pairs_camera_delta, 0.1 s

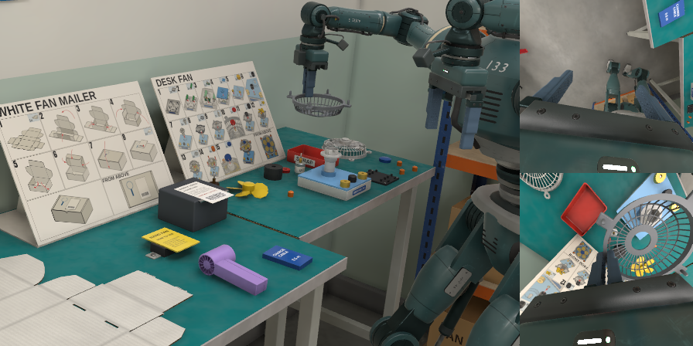R 130 -220 2036, -7 94 34, 38 34 -86, 6. L 328 -72 1308, -8 94 33, -28 -34 90, 110. Base. Camera 679, 8 -94 -33

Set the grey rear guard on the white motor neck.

R: position x=+1 y=+47 z=-26 rotation rx=+0.8 ry=-16.9 rz=-6.3 grip=-6 | L: position x=+0 y=+0 z=+0 | base forward=+0 left=+0 turn_left=+0.0
